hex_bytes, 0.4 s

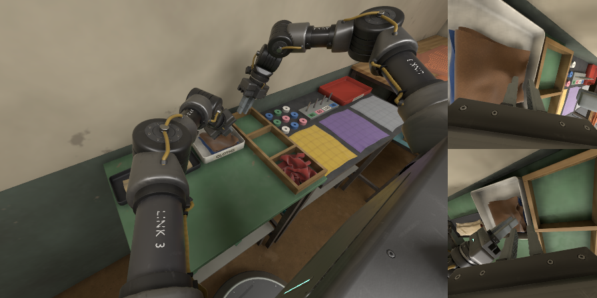R 97 482 653, -34 92 -18, 79 38 47, 19. L 39 561 612, 32 81 50, 73 -55 41, 18. Base. Camera 615, 3 74 67, 100 -5 0

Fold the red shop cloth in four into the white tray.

800800800800800800D3080A88F7A17CF811800D6C800800800
